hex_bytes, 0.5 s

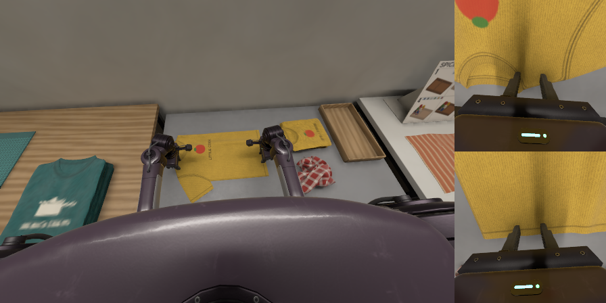R 184 718 351, 0 100 1, -9 -1 100, 40. L -253 718 311, 0 100 0, 9 0 -100, 39. Base. Head -6 62. Camera 1483, 0 88 47, 100 0 0

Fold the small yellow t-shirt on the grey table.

80484980F800800800CA17F57B97FD800800800C3F800800800800800
